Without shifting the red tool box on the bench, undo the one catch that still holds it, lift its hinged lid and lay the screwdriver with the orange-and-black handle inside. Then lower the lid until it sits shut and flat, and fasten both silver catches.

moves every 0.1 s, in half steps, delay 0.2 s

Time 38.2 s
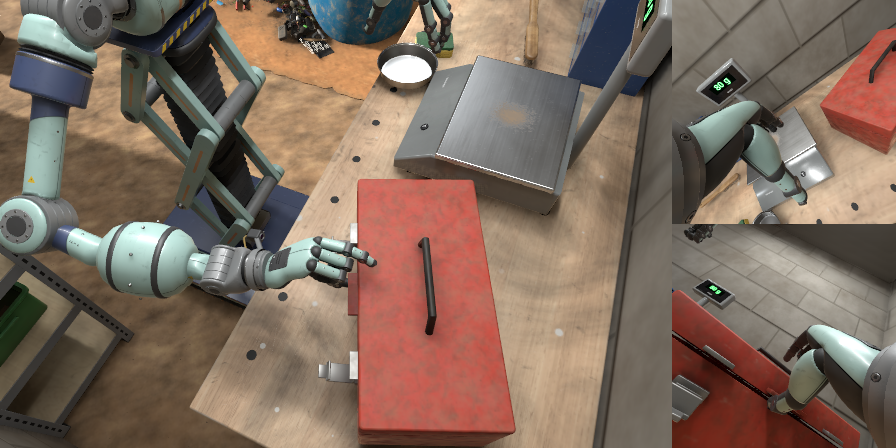C560 R501660320591537482537407499041t514507624i515584625m507543574r490540566e366658346 L522621408500600500409500540096t515512623i521394624m504394625r487393622e512590498

R495502504
R497502502t501504500
R495504504
R486512505
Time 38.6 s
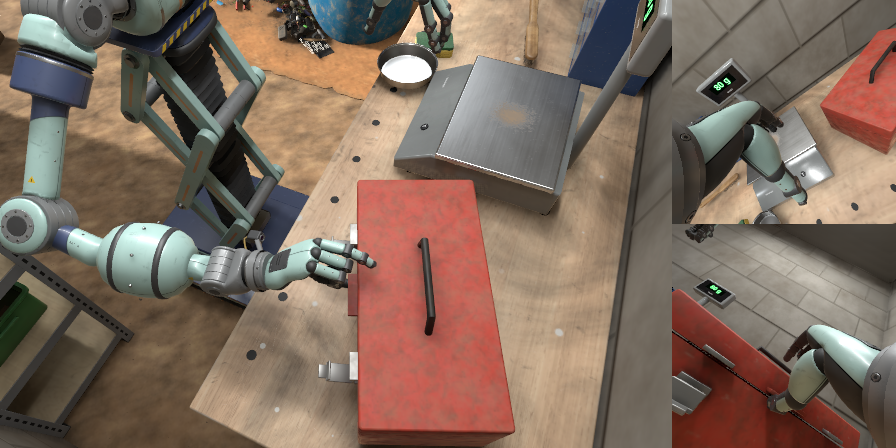C560 R501661320591537482537407499041t515508624i515584625m507543574r490540566e366658346 L522621408500600500409500540096t515512623i521394624m504394625r487393622e512590498

R478522507t501503500
R462532513500502503500t500500501
R451538525500504503500t500498500
R446542548497506502500t499498500
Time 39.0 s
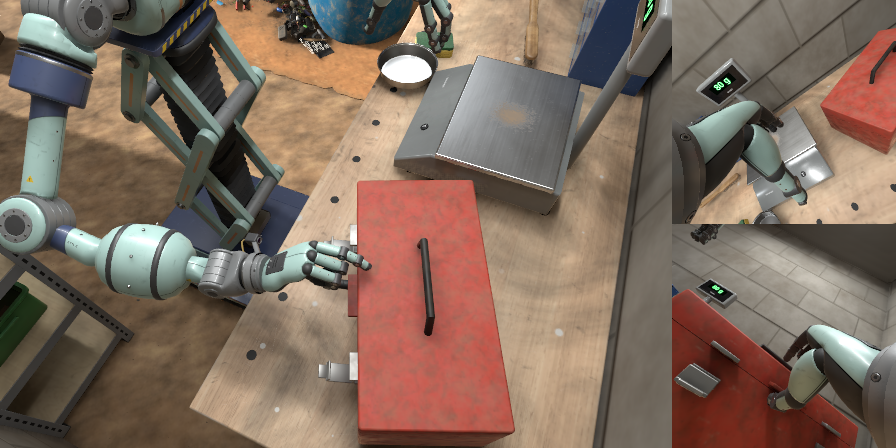C560 R498664321591537482537407500038t516511624i515584625m507543574r490540566e365658346 L522621408500600500409500540096t515512623i521394624m504394625r487393622e512590498

R451542565497508502500
R464532578499508498500
R476520581498504494500
R489508571498502491500
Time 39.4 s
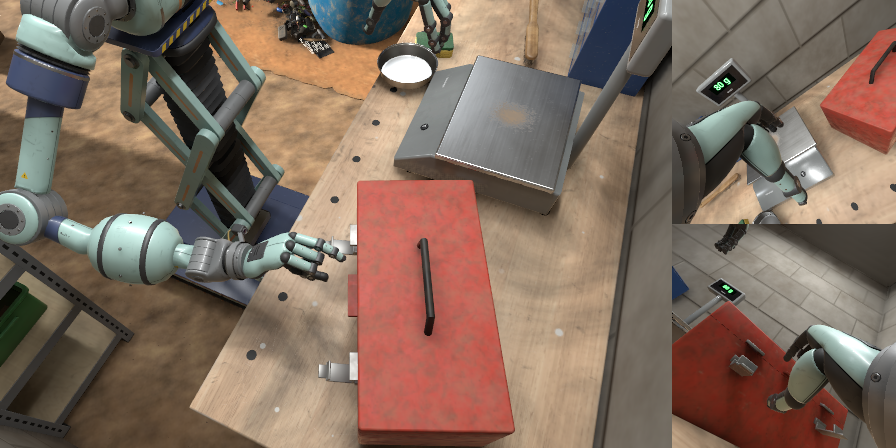C560 R488673330589538477539408499040t515509624i515585625m507543574r490540566e355664355 L522621408500600500409500540096t515512623i521394624m504394625r487393622e512590498

R495500554500500493500
R497498530501500494500
hold
hold
